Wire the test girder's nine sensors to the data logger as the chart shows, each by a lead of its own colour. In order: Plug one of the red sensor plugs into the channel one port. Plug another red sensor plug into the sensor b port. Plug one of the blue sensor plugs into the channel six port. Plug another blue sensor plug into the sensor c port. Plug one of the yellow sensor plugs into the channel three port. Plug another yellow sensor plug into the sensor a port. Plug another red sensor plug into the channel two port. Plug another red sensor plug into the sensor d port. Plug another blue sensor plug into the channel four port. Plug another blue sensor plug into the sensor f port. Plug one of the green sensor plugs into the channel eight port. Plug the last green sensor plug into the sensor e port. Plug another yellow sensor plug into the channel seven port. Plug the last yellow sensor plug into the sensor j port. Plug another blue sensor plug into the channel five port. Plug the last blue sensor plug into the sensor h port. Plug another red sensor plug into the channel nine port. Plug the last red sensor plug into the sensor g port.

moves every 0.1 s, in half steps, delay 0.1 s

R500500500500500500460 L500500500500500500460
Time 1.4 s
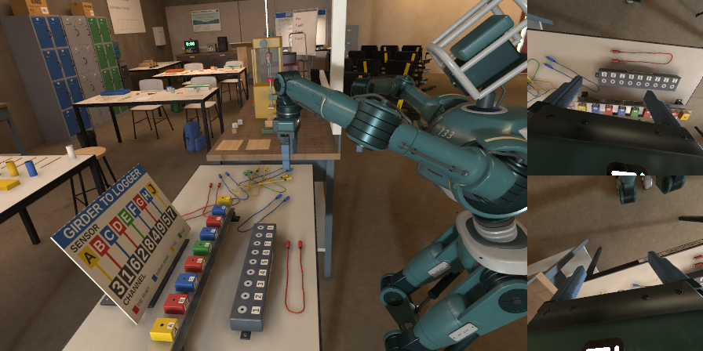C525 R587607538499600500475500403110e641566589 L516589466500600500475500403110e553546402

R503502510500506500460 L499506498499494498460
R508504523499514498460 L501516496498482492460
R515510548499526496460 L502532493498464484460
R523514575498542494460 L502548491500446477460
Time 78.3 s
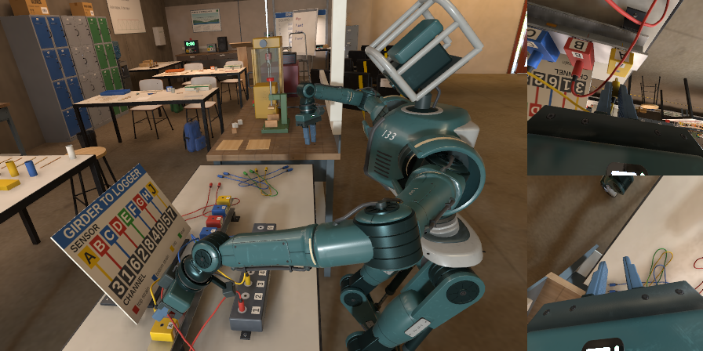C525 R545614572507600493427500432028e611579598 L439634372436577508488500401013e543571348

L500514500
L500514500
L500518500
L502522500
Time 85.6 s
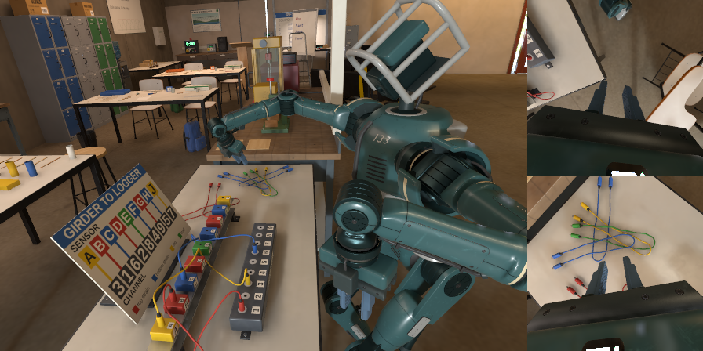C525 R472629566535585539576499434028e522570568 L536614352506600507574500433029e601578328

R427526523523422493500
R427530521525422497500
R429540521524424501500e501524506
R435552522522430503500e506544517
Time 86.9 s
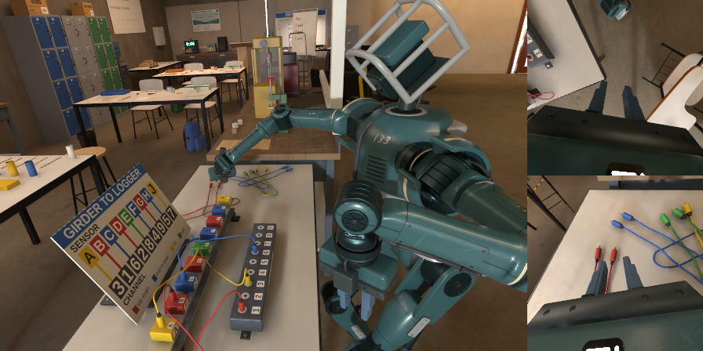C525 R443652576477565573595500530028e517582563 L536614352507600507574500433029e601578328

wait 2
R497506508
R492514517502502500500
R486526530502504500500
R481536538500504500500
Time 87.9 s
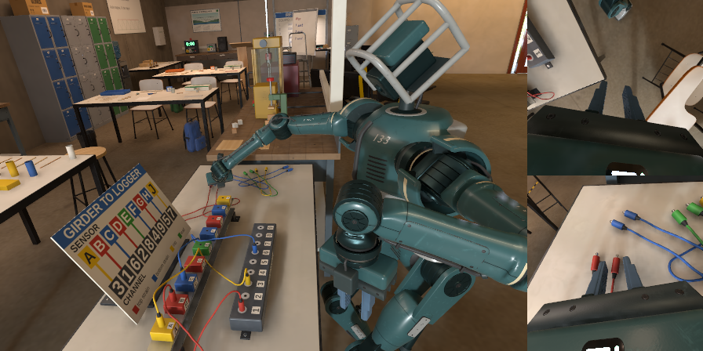C525 R439662586480564574596500526028e515590558 L536614352507600507574500433029e602578328

R498510502
R500506502
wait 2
R500506500498500500472
hold
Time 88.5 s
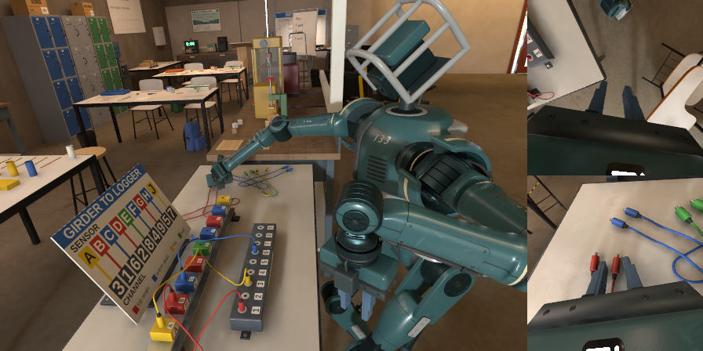C525 R439664586479564574596500527028e514592557 L536614352506600507574500433029e602578328

hold
hold
hold
hold
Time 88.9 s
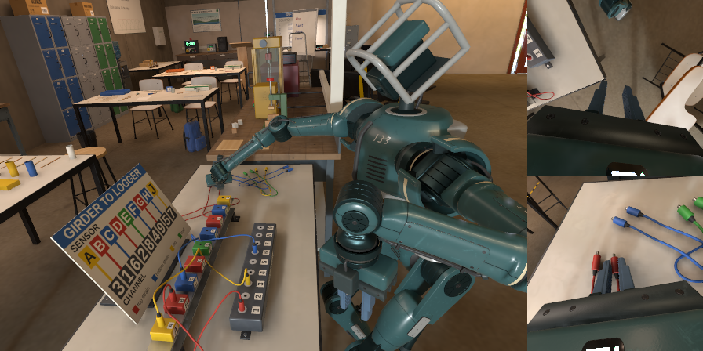C525 R438664585479564574596501527013e514592557 L536614352507600507574500433029e602578328

R506496503
R506480501
R503450494
R502418486498502500500
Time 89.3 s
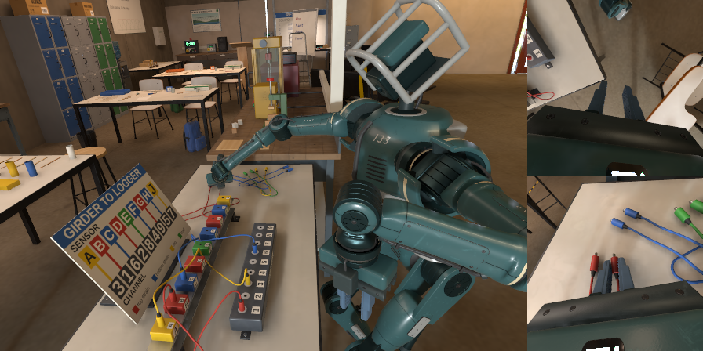C525 R439662586480564574596500527012e515591558 L536614352507600507574500433029e601578328

R504398484494506497500e509438521
R506392485488510497500
R508396485478516495500
R510402485465522494500
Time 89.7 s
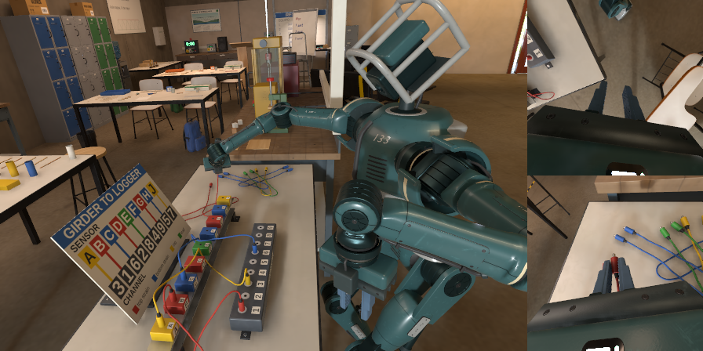C525 R440641582483568571597500523012e517578563 L536614352507600507574500433029e601578328

R512410483455528492500
R514420484448532495500
R514428482446536499500
R514430482445536501500
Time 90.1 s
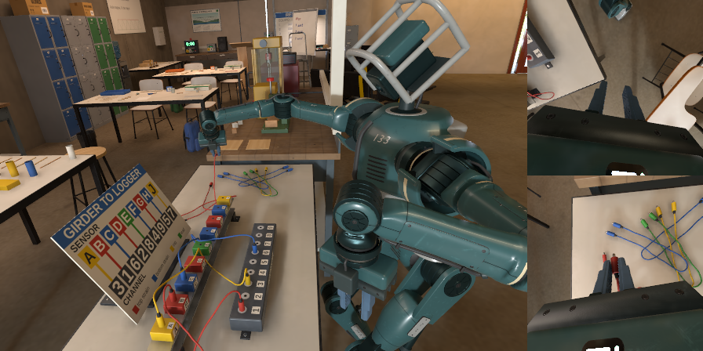C525 R442621579498588547600501503012e518571563 L536614352507600507574500433029e602578328

R512430481445536507500
R512430483444536511500
R512428483446534513500
R513426479450534516500
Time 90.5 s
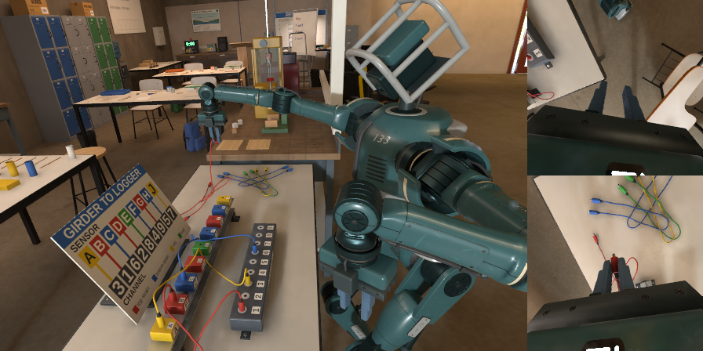C525 R445605575501600506597501476012e518566562 L536614352507600507574500433029e602578328

R513420479453536518500e543480544
R513412477457536521500e552484553
R513406475461534523500e554492555
R511404475465532522500e551494545
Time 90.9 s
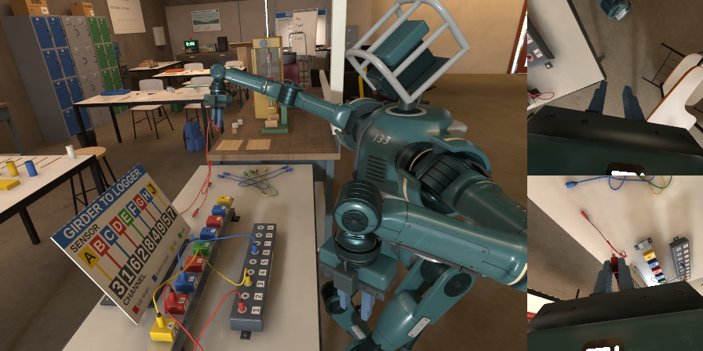C525 R448590571487596475589500454012e526562570 L536614352507600507574500433029e602578328

R509402475469532522500
R509400475473532525500
R509398475475530525500
R509398475477530525500
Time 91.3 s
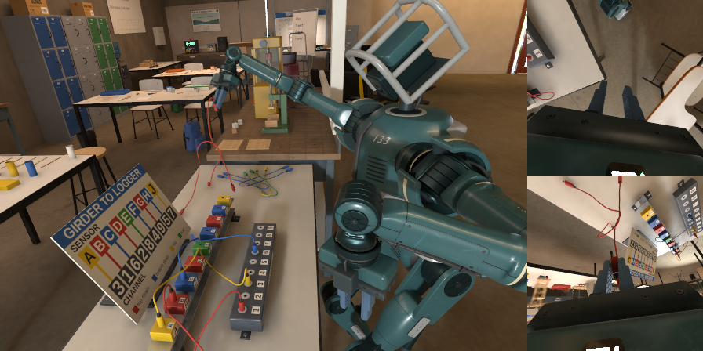C525 R451568565462583458574500433012e537561580 L536614352507600507574500433029e601578328

R509398475478532528500
R509398475478532529500e534496520
R509396477480530532500e530492516
R509396477484530532500
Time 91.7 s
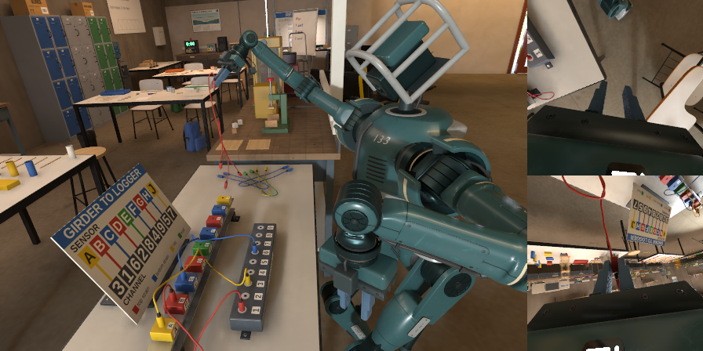C525 R454542559434562458554500416012e545561584 L536614352507600507574500433029e601578328

R507408477486528529500
R506426483489522523500
R503448488494516517500
R501472494497508510500
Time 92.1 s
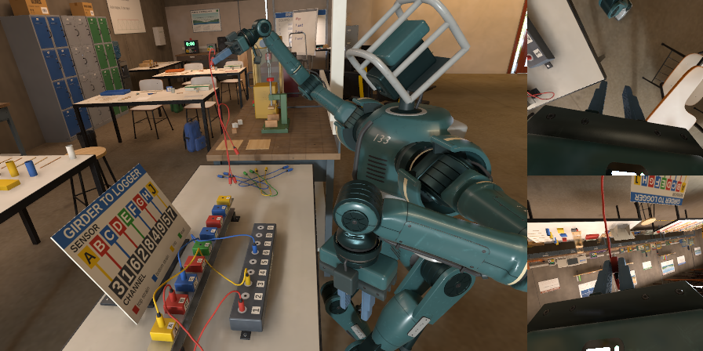C525 R456522555415542468536500407012e547559585 L536614352507600507574500433029e602578328

R500490498
R500498500500502502500
hold
R500500500500500500500
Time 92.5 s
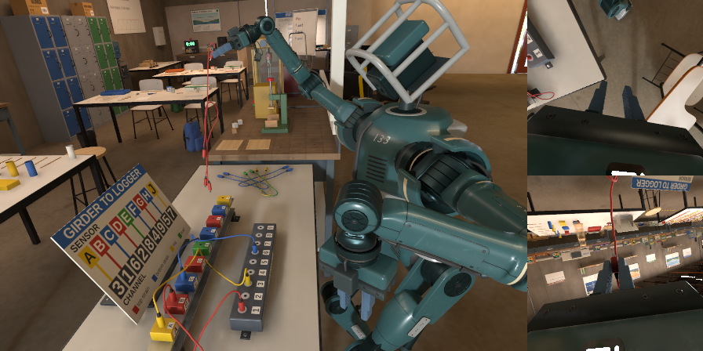C525 R456518554412537471532500405012e548558585 L536614352507600507574500433029e602578328

hold
hold
hold
hold
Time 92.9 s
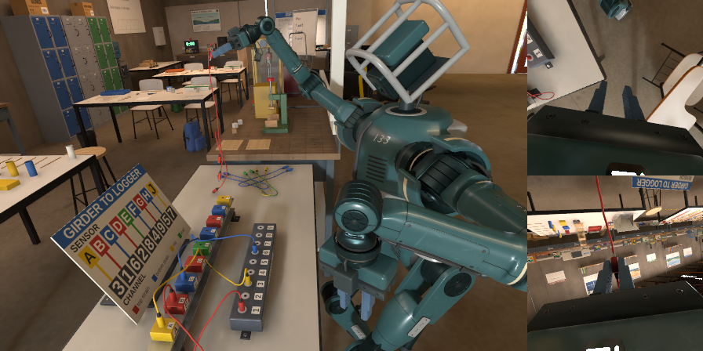C525 R456518554412537471532500405012e548558585 L536614352507600507574500433029e602578328

hold
hold
hold
hold
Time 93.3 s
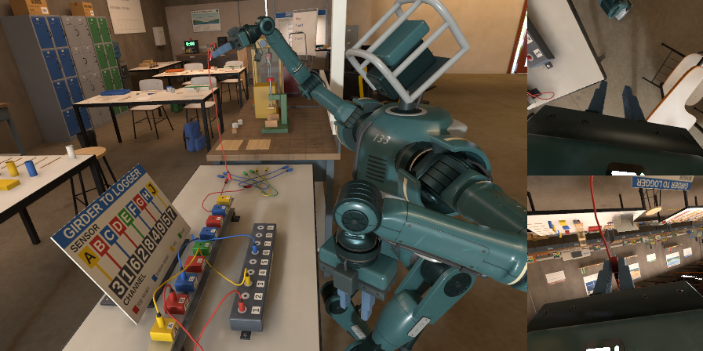C525 R456518554412537471532500405012e548558585 L536614352507600507574500433029e602578328

hold
hold
hold
hold
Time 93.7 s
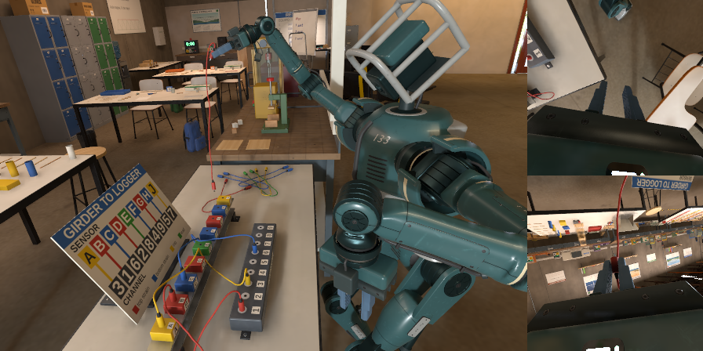C525 R456518554412537471532500405012e548558585 L536614352507600507574500433029e602578328

hold
hold
hold
hold
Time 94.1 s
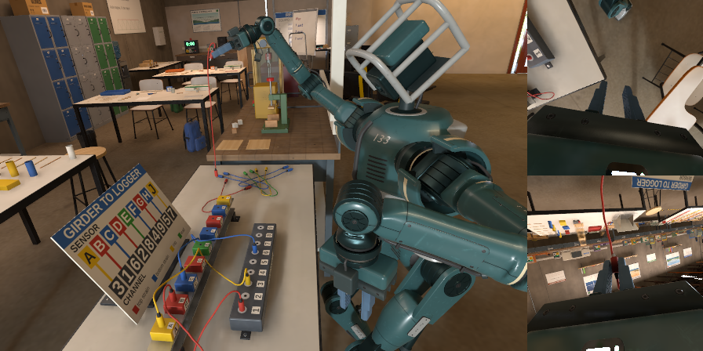C525 R456518554412537471532500405012e548558585 L536614352507600507574500433029e602578328

hold
hold
hold
hold
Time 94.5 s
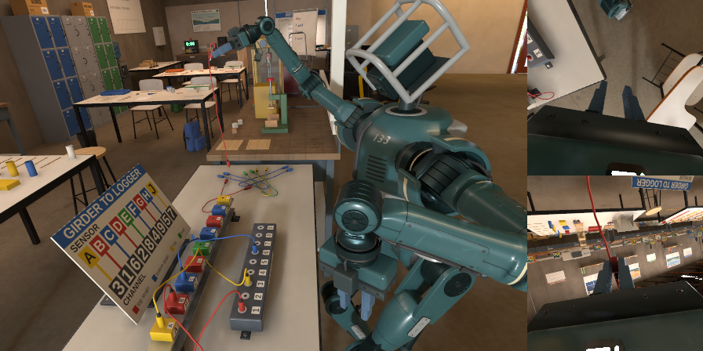C525 R456518554412537471532500405012e548558585 L536614352507600507574500433029e602578328

hold
hold
hold
hold
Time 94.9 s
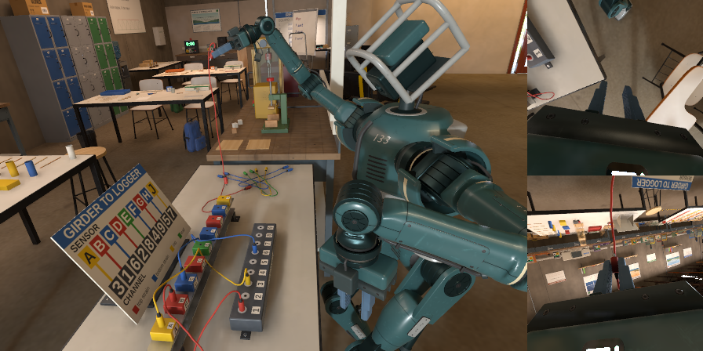C525 R456518554412537471532500405012e548558585 L536614352507600507574500433029e602578328

hold
hold
hold
hold
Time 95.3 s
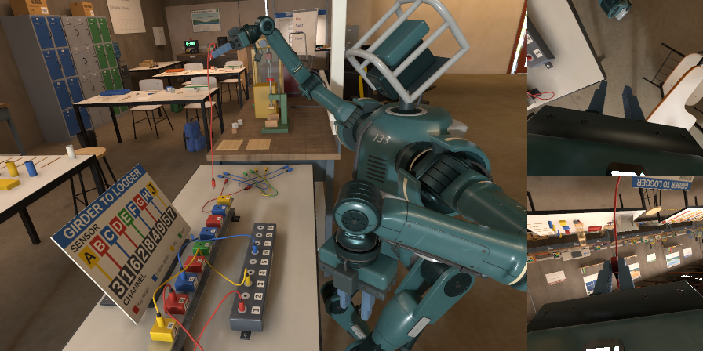C525 R456518554412537471532500405012e548558585 L536614352507600507574500433029e602578328

hold
hold
hold
hold
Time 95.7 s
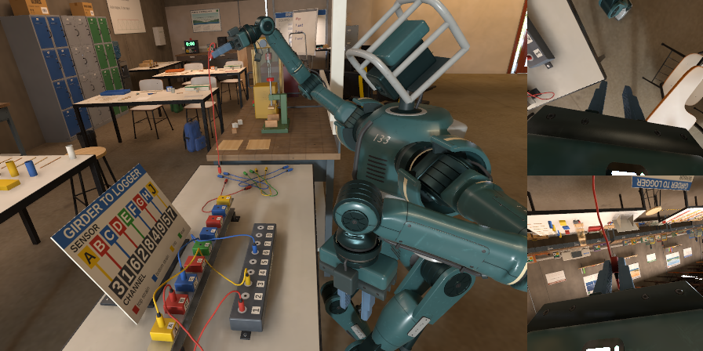C525 R456518554412537471532500405012e548558585 L536614352507600507574500433029e602578328

hold
hold
hold
hold
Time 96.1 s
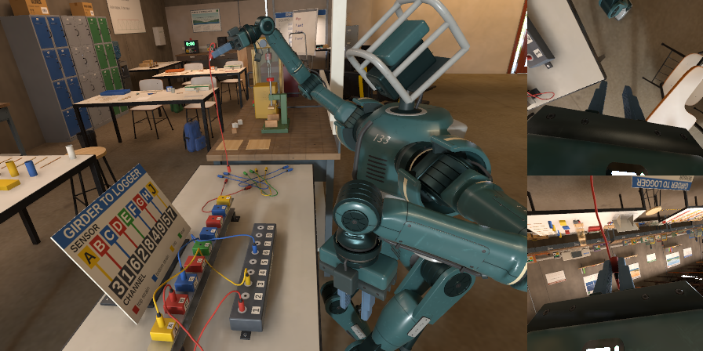C525 R456518554412537471532500405012e548558585 L536614352507600507574500433029e602578328

hold
hold
hold
hold
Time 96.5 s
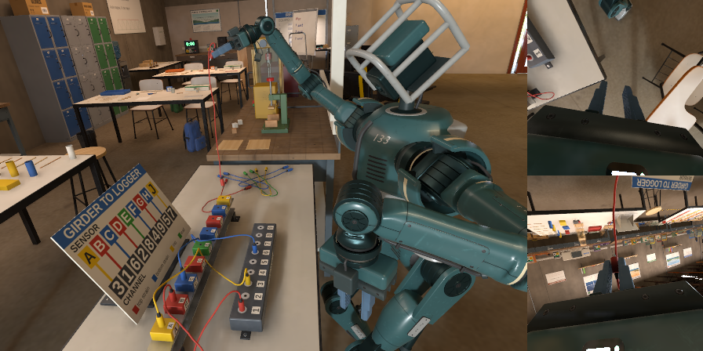C525 R456518554412537471532500405012e548558585 L536614352507600507574500433029e602578328

hold
hold
hold
hold
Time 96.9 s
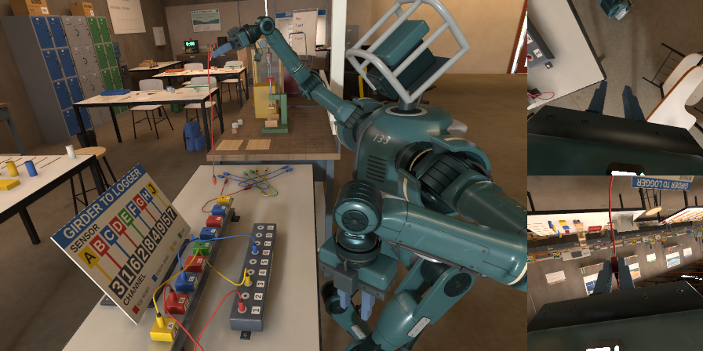C525 R456518554412537471532500405012e548558585 L536614352507600507574500433029e602578328

hold
hold
hold
hold
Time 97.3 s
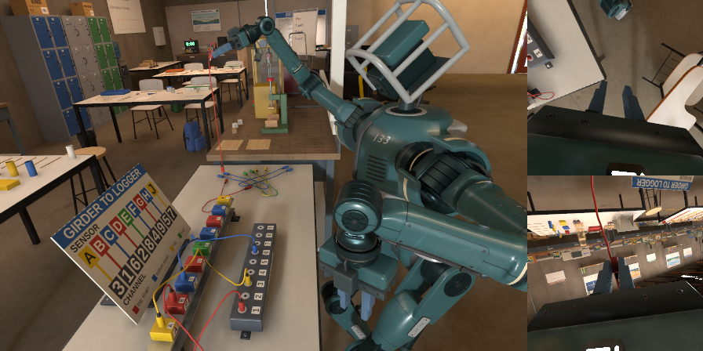C525 R456518554412537471532500405012e548558585 L536614352507600507574500433029e602578328

hold
hold
hold
hold
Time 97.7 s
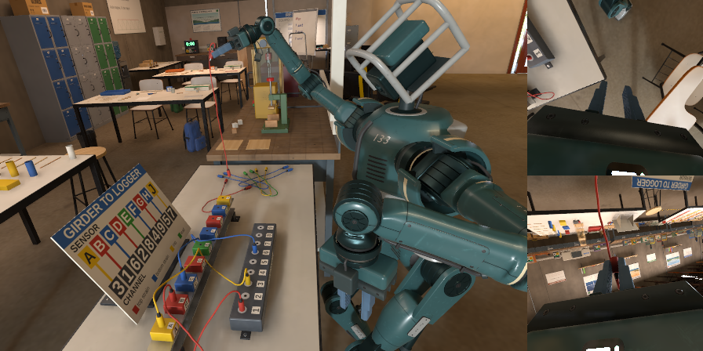C525 R456518554412537471532500405012e548558585 L536614352507600507574500433029e602578328

hold
hold
hold
hold
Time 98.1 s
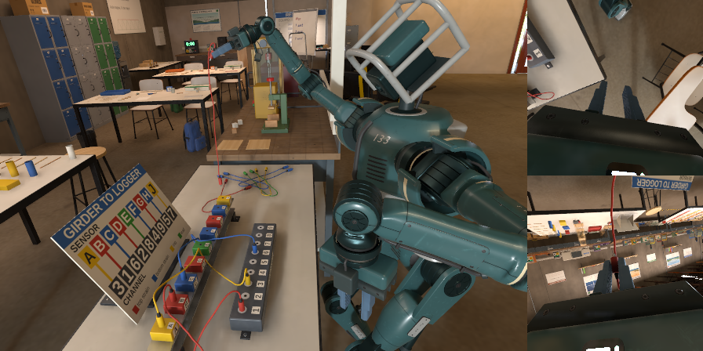C525 R456518554412537471532500405012e548558585 L536614352507600507574500433029e602578328

hold
hold
hold
hold
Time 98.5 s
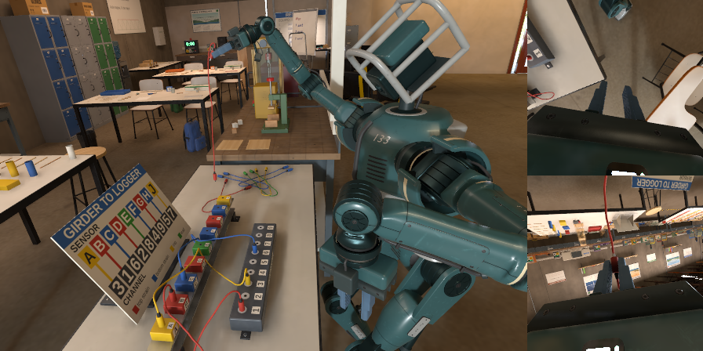C525 R456518554412537471532500405012e548558585 L536614352507600507574500433029e602578328

hold
hold
hold
hold
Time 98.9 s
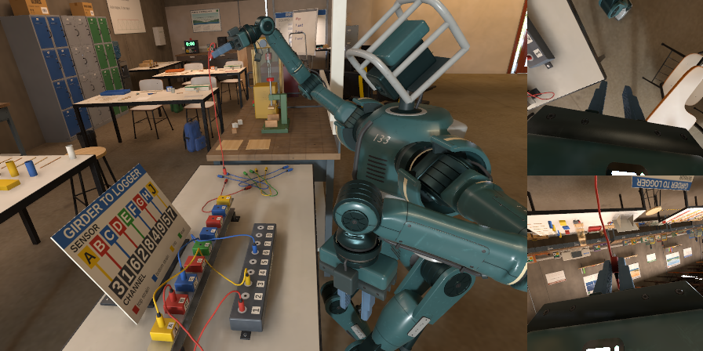C525 R456518554412537471532500405012e548558585 L536614352507600507574500433029e602578328

hold
hold
hold
hold
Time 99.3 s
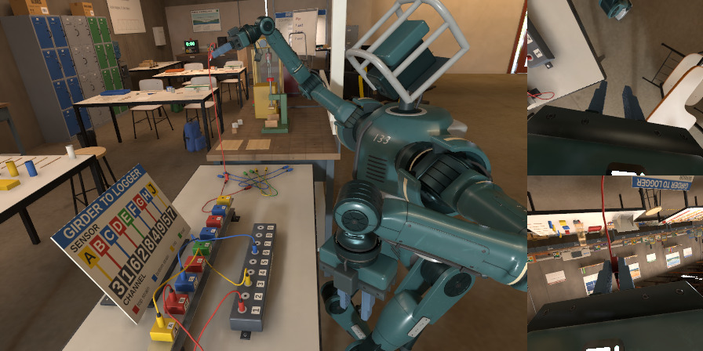C525 R456518554412537471532500405012e548558585 L536614352507600507574500433029e602578328

hold
hold
hold
hold
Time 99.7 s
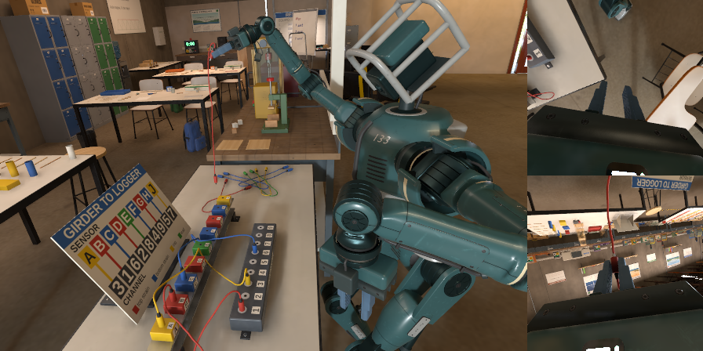C525 R456518554412537471532500405012e548558585 L536614352507600507574500433029e602578328

hold
hold
hold
hold
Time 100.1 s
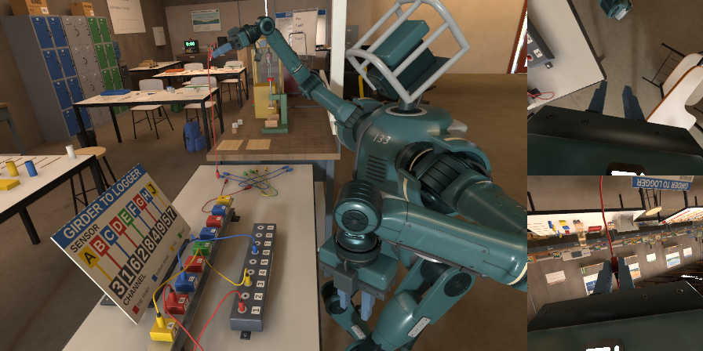C525 R456518554412537471532500405012e548558585 L536614352507600507574500433029e602578328

hold
hold
hold
hold
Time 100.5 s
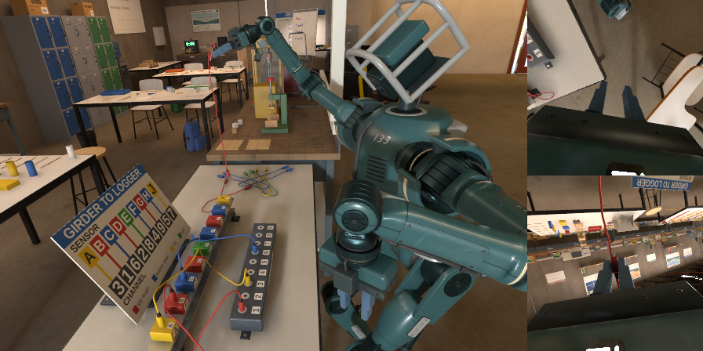C525 R456518554412537471532500405012e548558585 L536614352507600507574500433029e602578328

hold
hold
hold
hold
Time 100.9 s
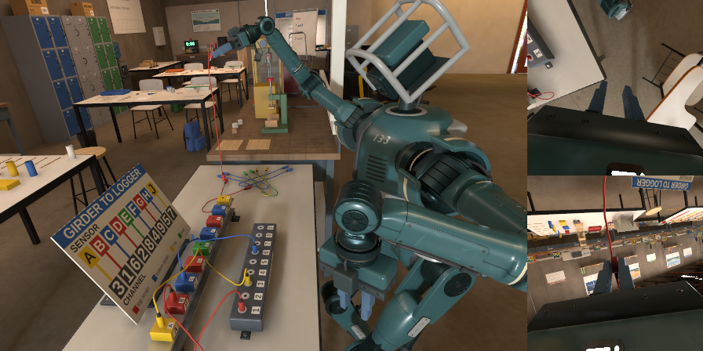C525 R456518554412537471532500405012e548558585 L536614352507600507574500433029e602578328

hold
hold
hold
hold
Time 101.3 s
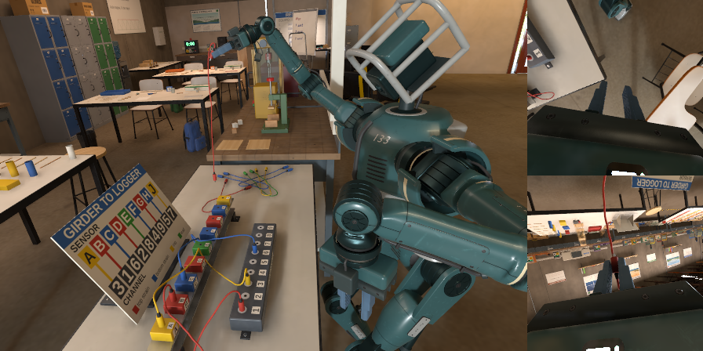C525 R456518554412537471532500405012e548558585 L536614352507600507574500433029e602578328

hold
hold
hold
hold
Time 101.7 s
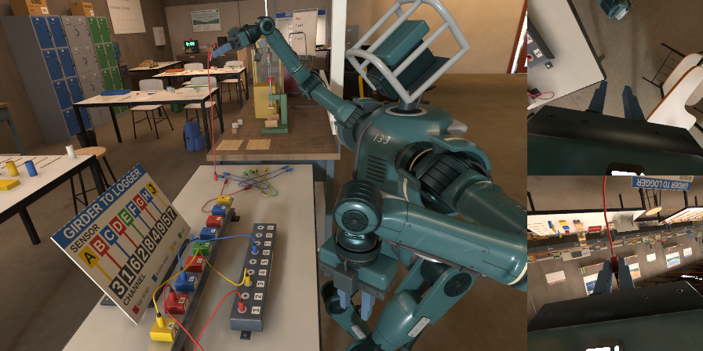C525 R456518554412537471532500405012e548558585 L536614352507600507574500433029e602578328

hold
hold
hold
hold
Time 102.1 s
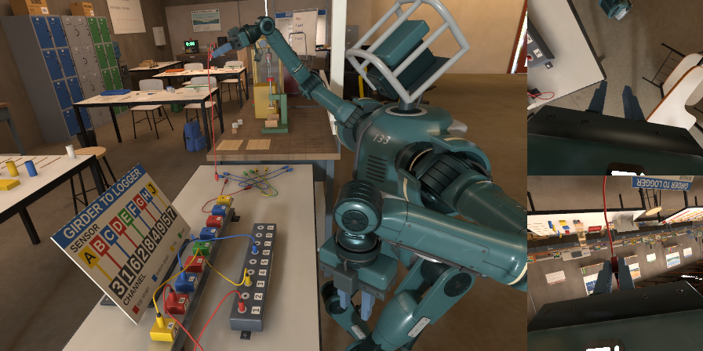C525 R456518554412537471532500405012e548558585 L536614352507600507574500433029e602578328

hold
hold
hold
hold
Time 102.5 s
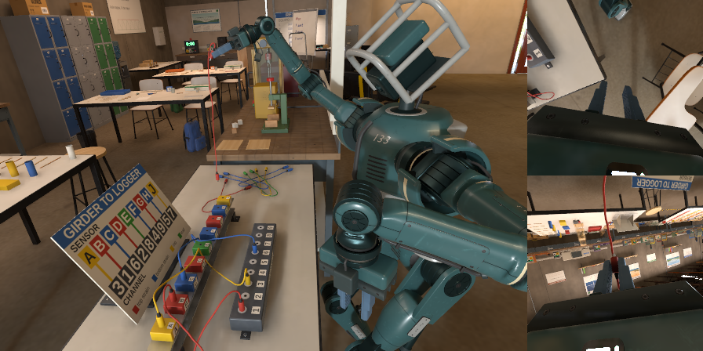C525 R456518554412537471532500405012e548558585 L536614352507600507574500433029e602578328

hold
hold
hold
hold
